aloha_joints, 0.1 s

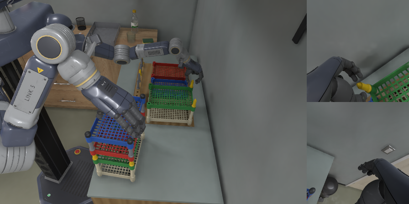R joints 29 102 -37 71 56 -113 27, 561 -209 524, 0 0 -100, 100 0 0, 96, tips 15 -12 123, 21 106 124, 4 106 125, -13 107 122, -28 104 102. L joints 36 68 -38 47 30 -68 7, 697 430 205, 1 5 -100, -97 -25 -2, 31, tips 15 -24 124, 24 -70 125, 6 -70 125, -10 -40 65, -22 -39 60. Torso joints 644. Base. Camera 733 -520 945, -19 68 -71, 95 30 4
[0.624, 1.179, -0.667, 0.820, 0.516, -1.181, 0.116, 0.33, 0.015, -0.024, 0.124, 0.024, -0.070, 0.125, 0.006, -0.070, 0.125, -0.010, -0.040, 0.065, -0.022, -0.039, 0.060, 0.503, 1.776, -0.642, 1.246, 0.985, -1.979, 0.477, 1.00, 0.015, -0.012, 0.123, 0.021, 0.106, 0.124, 0.004, 0.106, 0.125, -0.013, 0.107, 0.122, -0.028, 0.104, 0.102, 0.644, 0.000, 0.000, 0.000]

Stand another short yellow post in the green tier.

[0.624, 1.214, -0.654, 0.836, 0.524, -1.231, 0.115, 0.33, 0.015, -0.024, 0.124, 0.024, -0.071, 0.125, 0.006, -0.070, 0.125, -0.010, -0.040, 0.066, -0.021, -0.039, 0.060, 0.503, 1.776, -0.641, 1.246, 0.985, -1.979, 0.477, 1.00, 0.015, -0.012, 0.123, 0.021, 0.106, 0.124, 0.004, 0.106, 0.125, -0.013, 0.107, 0.122, -0.028, 0.104, 0.102, 0.644, 0.000, 0.000, 0.000]
